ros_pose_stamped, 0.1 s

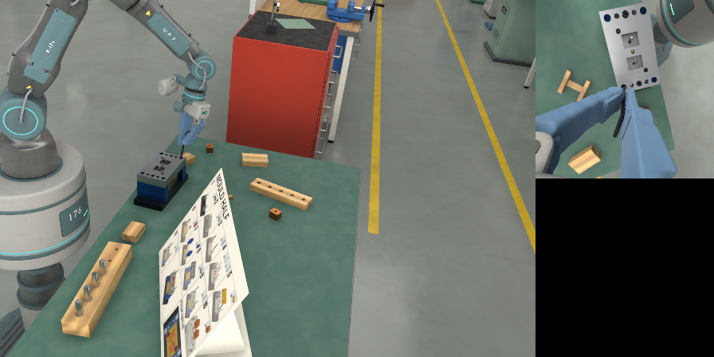R 411 224 149, -14 -13 -98, -85 53 5, 4. Base. Camera 906 -1093 924, -14 83 -53, 97 23 11
pose: {position: {x: 0.4114, y: 0.2238, z: 0.1491}, orientation: {x: 0.486, y: -0.869, z: 0.025, w: 0.093}}
gripper: {position: 0.0036}
base: {forward: 0.0000, left: 0.0000, turn_left: 0.000}

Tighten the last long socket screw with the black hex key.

pose: {position: {x: 0.4106, y: 0.2236, z: 0.1358}, orientation: {x: 0.486, y: -0.869, z: 0.024, w: 0.092}}
gripper: {position: 0.0000}
base: {forward: 0.0001, left: 0.0001, turn_left: 0.000}
